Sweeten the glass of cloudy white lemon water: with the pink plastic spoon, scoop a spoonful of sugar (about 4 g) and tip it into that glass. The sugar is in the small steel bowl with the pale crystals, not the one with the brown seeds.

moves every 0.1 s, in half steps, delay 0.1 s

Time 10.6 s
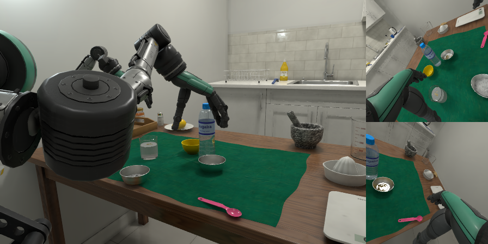C513 R508538403500600500598500521096t515488623i521606624m504606625r487607622l472604602e474516317 L452537482501600500402501479096t515512623i521394624m504394625r487393622l472396602e366545472

hold
R500494500 L500494500
R498482499e491500505 L498484499e500488500
R498468499e483494509 L498470499e498474496
R497458500501500498500e477480510 L497458500501500498500e495460496
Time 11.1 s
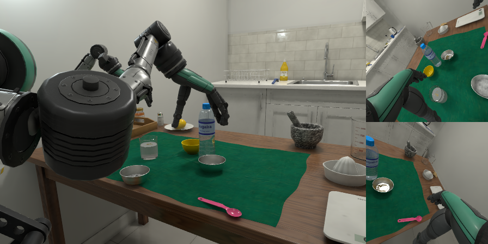C513 R508536403500600500598500521096t515488623i521606624m504606625r487607622l472604602e473516318 L452535482501600500402500479096t515512623i521394624m504394625r487393622l472396602e366544472

R497452500e479472511 L497452500e496452499
R498444499e480468512 L498446499e499448504
R500450500e481466511 L501450498e500450503
R501458498e482466506 L501458498e496454499
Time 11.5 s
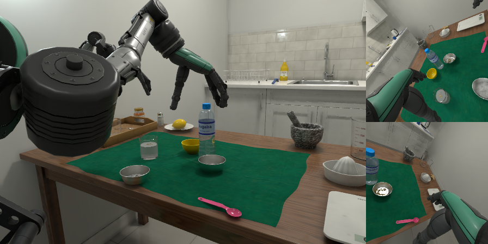C513 R508524403500600500598500521096t515488623i521606624m504606625r487607622l472604602e468510320 L452524482501600500402501479096t515512623i521394624m504394625r487393622l472396602e366534472

R500460500e483464505 L500460500e494456498
R500460500e485464506 L499458502e496456499
R500462500e485466506 L500462500e497458498
R500462500e485466506 L500462500e497458498
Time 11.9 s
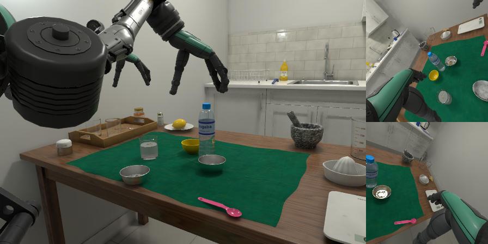C513 R508515403500600500598500521096t515488623i521606624m504606625r487607622l472604602e465503322 L452515482501600500402501479096t515512623i521394624m504394625r487393622l472396602e365524472

R500462500e485464506 L500460500e496456499
R500458500e487464507 L501458498e497454500
R500460500e487464507 L501460498e498456499
R500462500e487466507 L500458500e498456499
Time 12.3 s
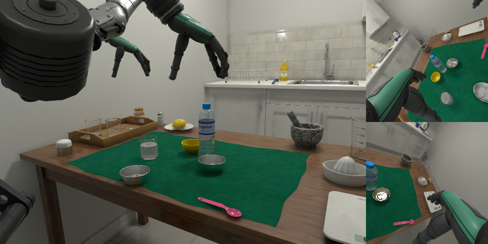C513 R508507403500600500598500521096t515488623i521606624m504606625r487607622l472604602e462495323 L452506482501600500402501479096t515512623i521394624m504394625r487393622l472396602e364514472

R500460500e485466509 L500460500e498456499
R500460500e485468509 L500462500e497456498
R501468498e484472508 L500468500e495460496
R501480498e484480508 L500478500499500502500e495468493
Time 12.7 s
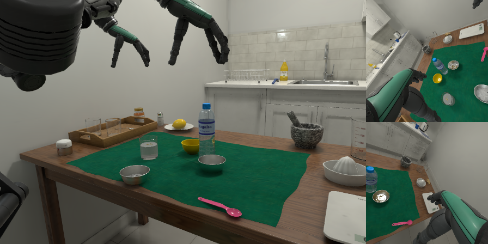C513 R508498403500600500598500521096t515488623i521606624m504606625r487607622l472604602e458486325 L452497482501600500402501479096t515512623i521394624m504394625r487393622l472396602e364503472

R500492500e487494510 L500490500e498484496
Re494504508
R500502500499500502500
hold
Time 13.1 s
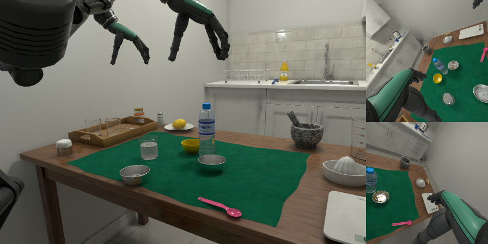C513 R508497403500600500598500521096t515488623i521606624m504606625r487607622l472604602e456486326 L452496482500600500402500479096t515512623i521394624m504394625r487393622l472396602e363501471

hold
hold
L498498499i499500500m500504500
Li498500500m500524497r500516501l500505503
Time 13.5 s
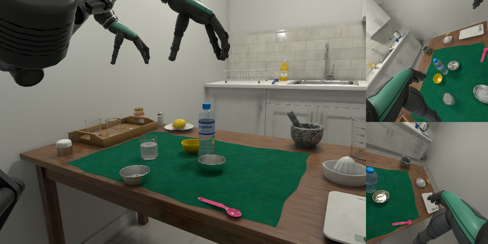C513 R508497403500600500598501521096t515488623i521606624m504606625r487607622l472604602e456486327 L452496482500600500402500479096t515512623i521394624m504394625r487393622l472396602e363501471

Li496500500m501550480r500543492l502529507
Li495500500m502554456r502562465l506558492
Lm502533457r503547448l507558462
R501498498 Lm501511475l504531454
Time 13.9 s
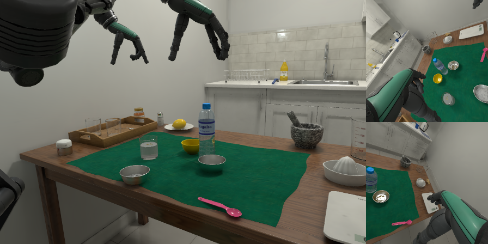C513 R508497403500600500598501521096t515488623i521606624m504606625r487607622l472604602e456486327 L452496482500600500402500479072t515512623i516395624m506454585r489458588l478455593e363501471

Lm500502493r501503481l501506468
Lm500501495
L501498498t500499501i500502501r500499496l501500496
L504506488498498499500t500493501i500507501l500500498
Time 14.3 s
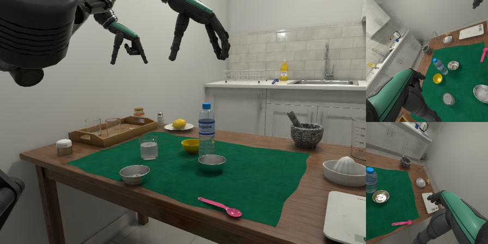C513 R508497403500600500598500521096t515488623i521606624m504606625r487607622l472604602e456486326 L452496482500600500402500479071t515512623i515396624m506456576r490461569l479461561e363501471

L508516473498496499500t500489501i500512501
L515530456497494498500t500486501i500512497
L523540439494490498500i500511492
L527550427494488498500i500511484
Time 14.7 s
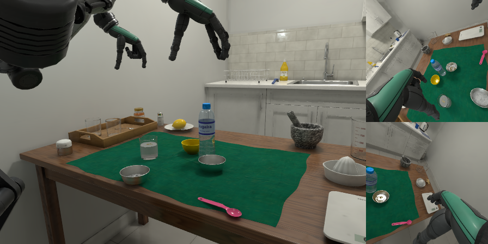C513 R508497403500600500598500521096t515488623i521606624m504606625r487607622l472604602e456486326 L455501475502600498403501476050t515499626i515411624m506456574r490460567l479461560e363503469

L529556421494488498500t500499497i501511485
L530558419492488497500t500495493i501510491
L533558419492488497500t500489485i501510497
L533558419491488498500t500489484
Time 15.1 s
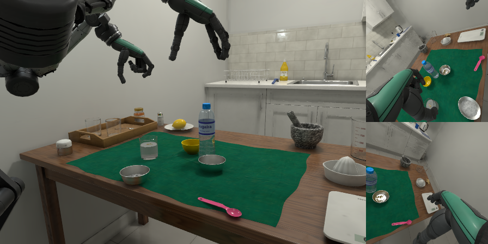C513 R508497403500600500598500521096t515488623i521606624m504606625r487607622l472604602e456486326 L461513458503600493406501467036t516492621i516426608m506456574r490460567l479461560e364509464

L535560423492488497500t501490489i501505500
L540564427492488497500t501491495i500504500
L543566429492488497500t501490498i500503500
L543566432492488497500t500498499i500503499r500500499
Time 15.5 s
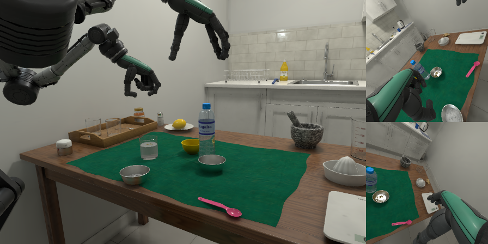C513 R508497403500600500598500521096t515488623i521606624m504606625r487607622l472604602e456486326 L471529440506599487410500457017t517477606i517433608m506456574r490460567l479461560e370517455

L546566435494488495500t500504500i500501500
L548568439494488495500t500499500
L551568441494488495500
L553568442494488495500t501496500
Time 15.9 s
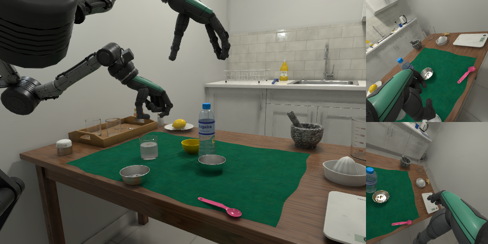C513 R508497403500600500598500521096t515488623i521606624m504606625r487607622l472604602e456486326 L480541428510598483413500450017t517477606i517434608m506456574r490460566l479461560e374521446

L556568445494488495500t501497500i500501500
L558570449494488495500t500494498i501507497m500500498r500500499l500500498
L560572453494488495500t500499500i500501500m500500501r500500501l501500500
L560572456495488493500t500499500m500500501r500500501e543500458
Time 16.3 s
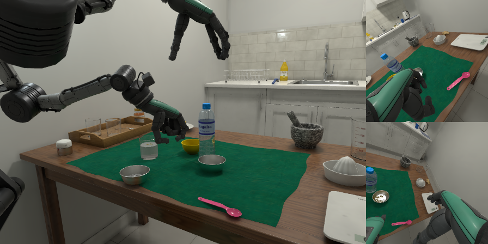C513 R508497403500600500598500521096t515488623i521606624m504606625r487607622l472604602e456486326 L493556416514597480418500443009t517471605i518438606m506457573r490460565l478461559e382525435

L560572456495488493500t500501501i499497501l500500501e553490481
L562572457494488495500e564480497
L561574461494488495500i500499500e570476489
L557566466494490495500e563478468
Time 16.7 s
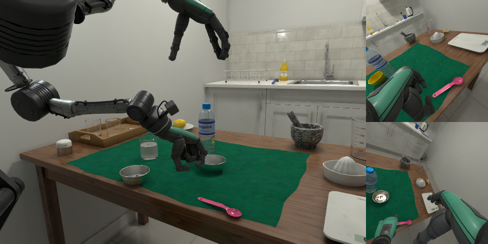C513 R508497403500600500598500521096t515488623i521606624m504606625r487607622l472604602e456486326 L507572407519595477423500436011t517472606i517435608m506457574r490460566l479461560e394523429

L551556471495490496500e553482455
L536542477497492498500e542484459
L521528486497494498500
L511512496
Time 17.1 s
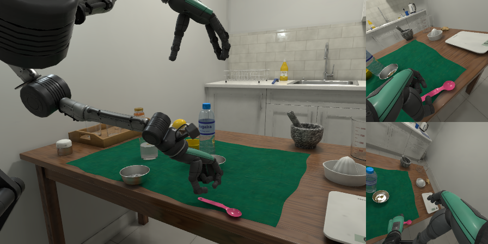C513 R508497403500600500598501521096t515488623i521606624m504606625r487607622l472604602e456486326 L516583400523594476427500432011t517472606i518434608m506457574r490460566l478461560e406519421

hold
hold
hold
L502516504
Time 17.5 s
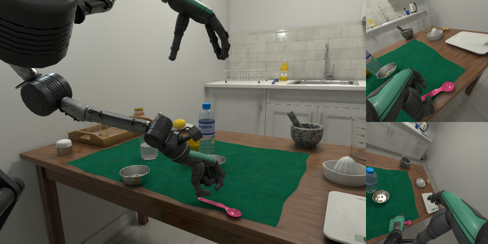C513 R508497403500600500598500521096t515488623i521606624m504606625r487607622l472604602e456486326 L517584400524594475428500431011t517472606i518434608m506457574r490460566l478461560e408518419

L503530505
L505536504
L503534502
L502526501
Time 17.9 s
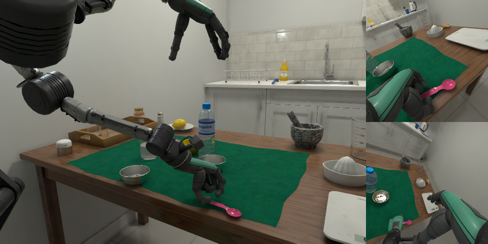C513 R508497403500600500598500521096t515488623i521606624m504606625r487607622l472604602e456486326 L518591401524594475428500431011t517472606i518434608m506457574r490460566l478461560e411516417

L500520500
L500510500
Le505496504
hold
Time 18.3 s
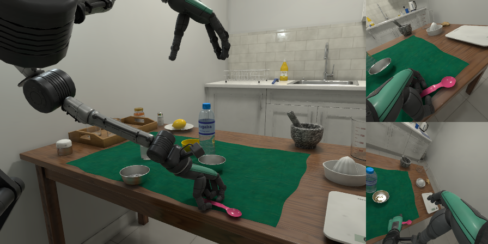C513 R508497403500600500598500521096t515488623i521606624m504606625r487607622l472604602e456486326 L518593401524594475428500431011t517472606i518434608m506457574r490460566l478461560e412515415

hold
hold
hold
hold
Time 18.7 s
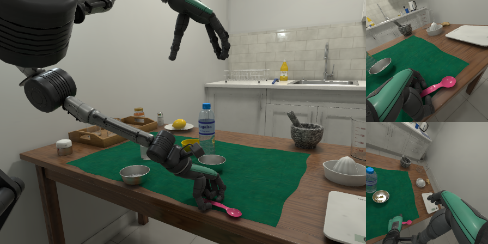C513 R508497403500600500598500521096t515488623i521606624m504606625r487607622l472604602e456486326 L518593401524594475428500431011t517472606i518434608m506457574r490460566l478461560e413515416

hold
Lt500495500i500505500
L500498500
Li500505500
hold
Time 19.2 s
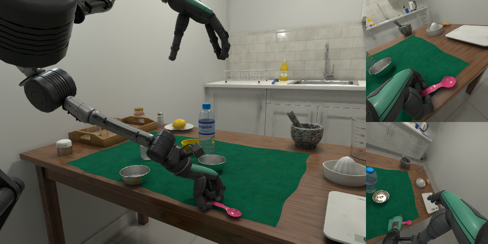C513 R508497403500600500598500521096t515488623i521606624m504606625r487607622l472604602e456486326 L518593401524594475428500431005t517468606i518438608m506457574r490460566l478461560e412515416

Lt500502500i500501500
Lt501497498i501507497m500500498r500500498l500500499
Lt501490495i502512494m500500497r500500497l501500497
Lt501488494i502512493m500500497r500500497
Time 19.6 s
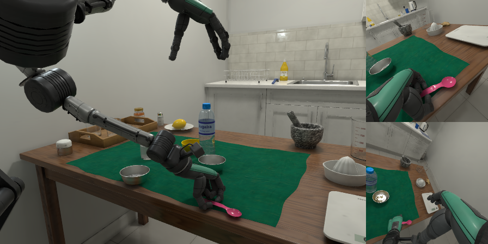C513 R508497403500600500598500521096t515488623i521606624m504606625r487607622l472604602e456486326 L518593401524594475428500431004t518467606i518441607m506457573r490460565l478461559e412515416

Lt501490496i502510495m500500497r500500497l501499497
Lt501493497i502508496m500500497r500500497l501499497
Lt501494498i501507498m500500497r500500497
L500498500t501497498i501505498m500500497r500500497l500500498
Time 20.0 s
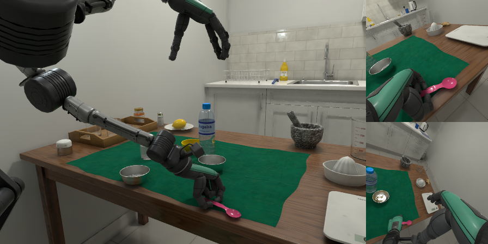C513 R508497403500600500598500521096t515488623i521606624m504606625r487607622l472604602e456486326 L518593401524594475428500431002t517466606i519442607m506457570r490460562l479460556e412515416

L500490500t500498499i500504499m500500497r500500497l500500498
L499482502t500499499i501503498m500500497r500499498l500499498
L499476502i500503498m500499499r499498500l500499500
L498474503502498501500t499500500i500502499m500500502r499499501l500500501
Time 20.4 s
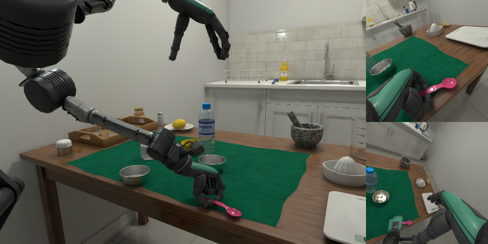C513 R508497403500600500598500521096t515488623i521606624m504606625r487607622l472604602e456486326 L518591401524594475428500431003t518467606i518441608m506457566r491460558l479460553e411516417

L484468510505498504500m500500503r500500502l500501502
L466462524508500506500m500500504r500500503l500501503
L445460541511500511500m500500503r500500503
L432460551516498515500t500500499m500500503l501500502
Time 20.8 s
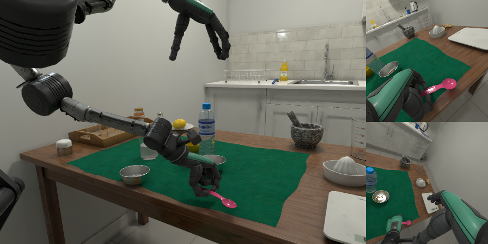C513 R509497403500600500598501521096t515488623i521606624m504606625r487607622l472604602e456486326 L515585404522595479429500430004t517467607i518440608m506456568r490459561l478460555e406519422

L427462554518498519500r500500502e454510555
L425462556518500519500m500500502l500500501
L424464555518500519500m500500501
L423468556520498520500t501498499i501503498m500500499r500500499
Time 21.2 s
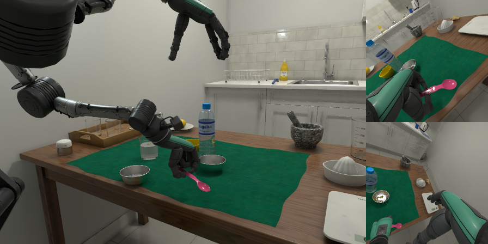C513 R508497403500600500598501521096t515488623i521606624m504606625r487607622l472604602e456486326 L497576417508599492429500429004t517468606i518440608m506457571r490459563l479460557e393522436

L423472556520498520500i501504498m500500498r500500498l501500499
L421474558520498520500t500498499m500500498l501500498
L420476557520498523500m500500498r500500498
L420476557520498523500
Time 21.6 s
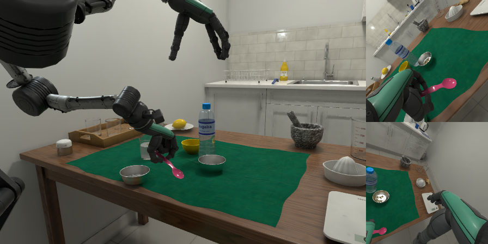C513 R508497403500600500598501521096t515488623i521606624m504606625r487607622l472604602e456486326 L482570428496600504430501429003t518467606i518441608m506457570r490459562l479460556e386521442

L420480557520498523500e465484544
L420486559520498523500t500499500i500503499
L419492558521498525500
L420494557523498523500m500500501r500500501
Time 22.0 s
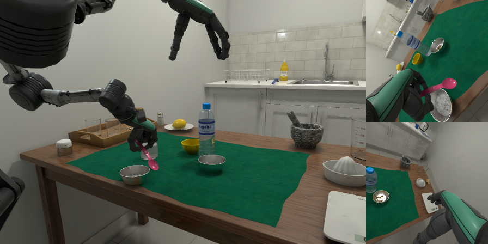C513 R508497403500600500598501521096t515488623i521606624m504606625r487607622l472604602e456486326 L464566440480596518431500428003t518467606i518441608m506457569r490459561l479460555e378518451

L430496550520500520500t500500499l500500501
L442498541515500517500i501502499m500500502
L459498529510498513500i500502499r500500502l500500501
L475498519507498508500m500500502l500500501
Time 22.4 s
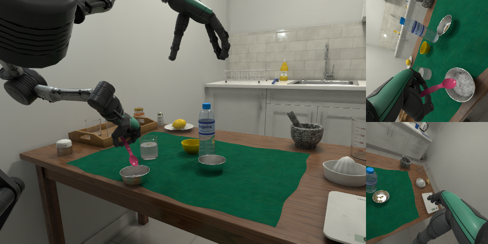C513 R508497403500600500598500521096t515488623i521606624m504606625r487607622l472604602e456486326 L448565451467589531431500427004t518468606i518441608m506457570r490459562l479460556e371515458

L488500509t500498499i501503498r500500501
L496500502503500502500m500499499r500500499l500500499
Lm500499498r500500498
Lm500500498
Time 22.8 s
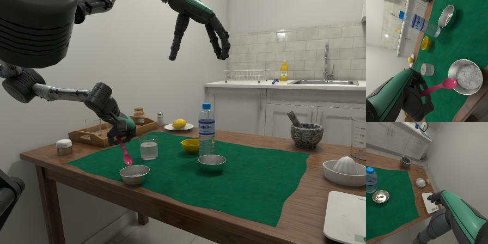C513 R508497403500600500598500521096t515488623i521606624m504606625r487607622l472604602e456486326 L444565454463587534432499427004t518467606i519441608m506457571r490459563l478460557e369514459

L502502501m500500498
L502516501506500499500r500499499l501499499
L502530501510502497500
L500540500512502497500
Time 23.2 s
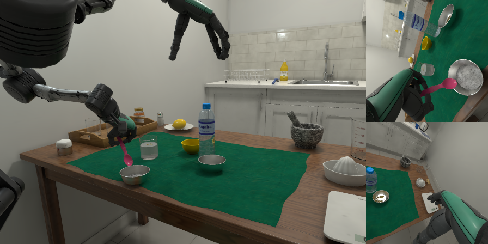C513 R508497403500600500598500521096t515488623i521606624m504606625r487607622l472604602e456486326 L445566454463586535432501427004t518467606i519441608m506456568r490459561l478460555e370514458

L499542502511502499500t500499500i500503499
L499536502505502497500
L499528502499500494500m500500501e497498500
L498522499492500491500
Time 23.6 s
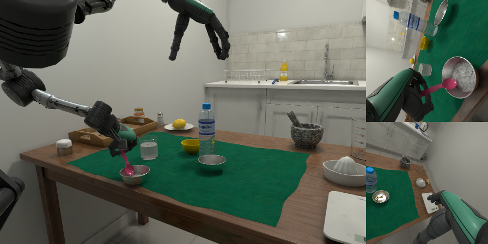C513 R508497403500600500598500521096t515488623i521606624m504606625r487607622l472604602e456486326 L445574455465584542431507428004t518467606i519441608m506456568r490459561l479459555e370516455

L501516498487500487500t500499499r499500501l500501501
L501516498484500482500t500500499m500500501
L502516497482500478500r500501501
L505514494482500481500i500502499m500500502r500501501l500500501
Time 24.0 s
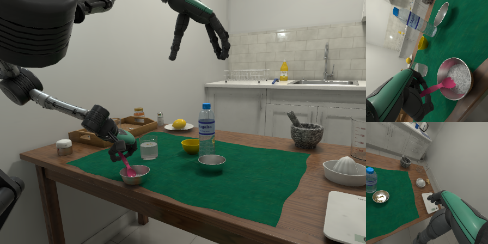C513 R508497403500600500598500521096t515488623i521606624m504606625r487607622l472604602e456486326 L445579454473590535432508427004t518467606i519441608m506456569r490459561l479460556e367515457

L509512492485500483500t500499500i500503499m500500501r500500501
L511510489488500486500t500498499r500499500
L513508487489500489500m500500498r500499499l500500499
L513508487489500489500i501503498r500500498
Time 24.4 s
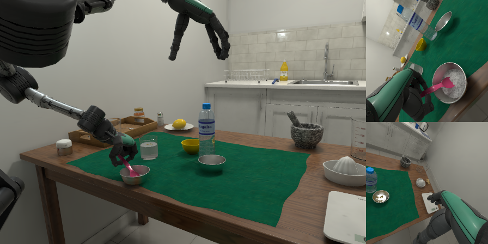C513 R508497403500600500598500521096t515488623i521606624m504606625r487607622l472604602e456486326 L447582452485596524433508426004t518468606i518441608m507456570r490459562l478460557e363514458

L510506490490500490500r500500499
L507502495495500493500t499500500l501500500
Li500502499m500500501r500500501
Lt500499500i500503499
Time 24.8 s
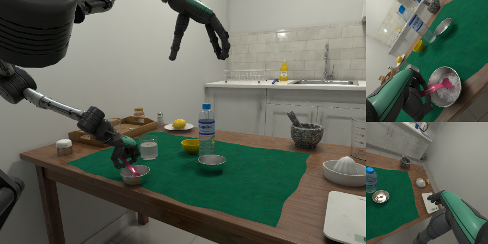C513 R508497403500600500598500521096t515488623i521606624m504606625r487607622l472604602e456486326 L450584450492598518433508426004t517468606i519441608m507456568r490459561l479460556e362514457

Lt500498499
hold
Lr500500499
Lt500499499
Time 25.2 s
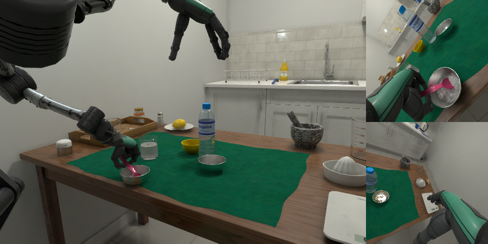C513 R508497403500600500598500521096t515488623i521606624m504606625r487607622l472604602e456486326 L450584450492598518433508426004t517467607i518441608m507456569r490459562l479460556e362514457

L500500500
Li500502499r500500501
Lm500500501l500500501
hold
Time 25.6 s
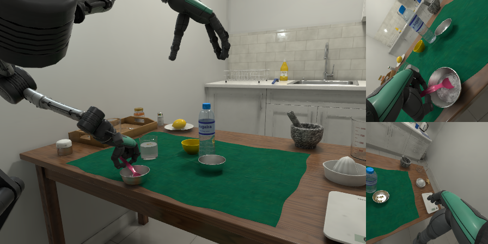C513 R508497403500600500598500521096t515488623i521606624m504606625r487607622l472604602e456486326 L450584450492598518433508426004t517467606i518441608m507456569r490459561l479460556e362514457

hold
hold
Li501503499
hold
hold
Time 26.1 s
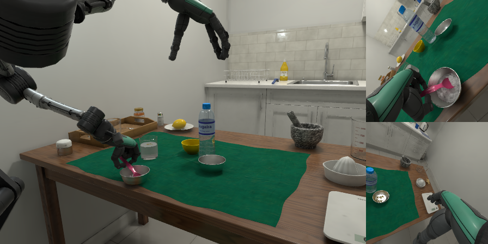C513 R508497403500600500598500521096t515488623i521606624m504606625r487607622l472604602e456486326 L450584450492598518433508426004t517467606i518441608m507456570r490459562l479460557e362514457

hold
hold
hold
Li500502499
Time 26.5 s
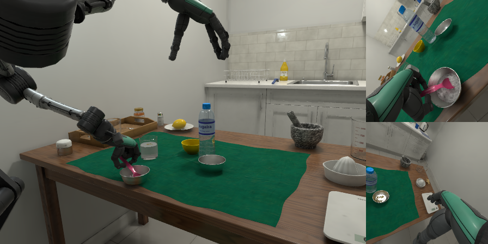C513 R508497403500600500598500521096t515488623i521606624m504606625r487607622l472604602e456486326 L450584450492598518433508426004t517467606i519441608m507456570r490459562l479460557e362514457

hold
Lm500500501r500500501
hold
hold
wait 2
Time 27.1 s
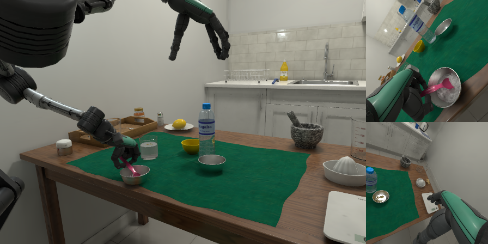C513 R508497403500600500598500521096t515488623i521606624m504606625r487607622l472604602e456486326 L450584450492598518433508426004t517467606i518440608m507456571r490459563l479460557e362514457

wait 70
L500504500495500493500
L500506500487500487500
L500504500480500480500
L500500500477500474500
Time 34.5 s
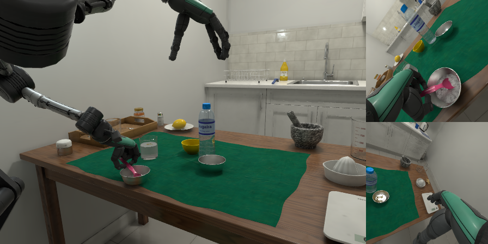C513 R508497403500600500598500521096t515488623i521606624m504606625r487607622l472604602e456486326 L451585450498599512434508426004t517467606i518440608m507456571r490459563l479460557e360513458

L500500500475500473500
L500500500475500473500
L497502500475500473500e470474519
L495500503475500473500
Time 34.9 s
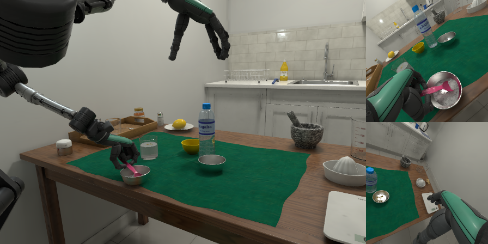C513 R508497403500600500598500521096t515488623i521606624m504606625r487607622l472604602e456486326 L451585449520598492435507424004t517467606i518440608m507456571r490459563l479460557e351507463

L492500507477500474500
L491498508479500475500
L492500507482500481500
L495500503487500487500
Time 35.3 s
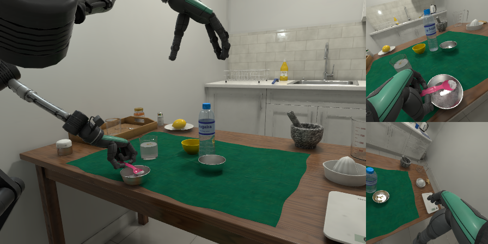C513 R508497403500600500598500521096t515488623i521606624m504606625r487607622l472604602e456486326 L451584450535591478436506423004t517467606i518440608m507456571r490459563l479460557e346504464

hold
R500500500
hold
hold
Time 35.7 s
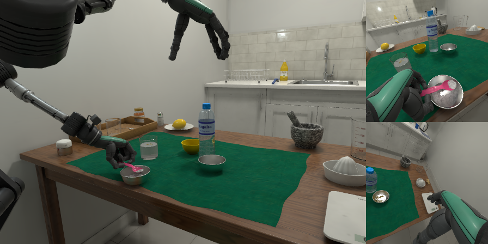C513 R508497403500600500598500521096t515488623i521606624m504606625r487607622l472604602e456486326 L450584450539589474437505423004t517467606i518440608m507456571r490459563l479460557e343503463

hold
hold
hold
hold
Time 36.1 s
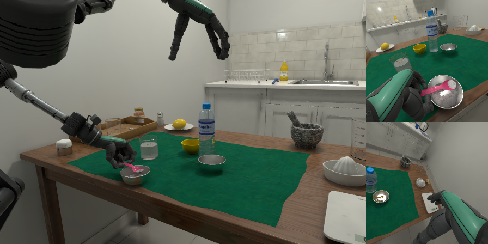C513 R508497403500600500598500521096t515488623i521606624m504606625r487607622l472604602e456486326 L450584450539589474437506423004t517467606i518440608m507456571r490459563l479460557e343503463

hold
hold
hold
hold
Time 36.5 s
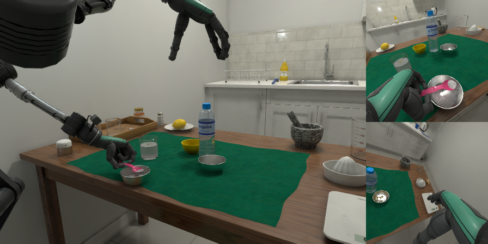C513 R508497403500600500598500521096t515488623i521606624m504606625r487607622l472604602e456486326 L450584450539589474437506423004t517467606i518440608m507456571r490459563l479460557e343503463

hold
hold
hold
hold
